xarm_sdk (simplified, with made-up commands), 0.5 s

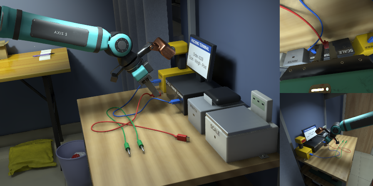R 822 56 886, 52 -4 -85, 7 100 0, 17. Camera 500 -1044 1338, 22 90 -37, 96 -27 -9
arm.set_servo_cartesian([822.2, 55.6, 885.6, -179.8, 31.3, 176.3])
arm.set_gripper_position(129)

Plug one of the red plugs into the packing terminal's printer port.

arm.set_servo_cartesian([842.0, 61.6, 873.8, -179.9, 31.7, 177.7])
arm.set_gripper_position(68)
